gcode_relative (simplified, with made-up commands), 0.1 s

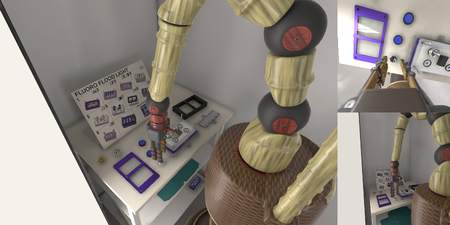R 404 27 73, 0 -1 -100, -8 -100 1, 40. Base. Camera 166 514 775, 29 -70 -66, -93 -38 0

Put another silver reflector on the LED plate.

G91 G1 X-0.2 Y0.0 Z-4.2
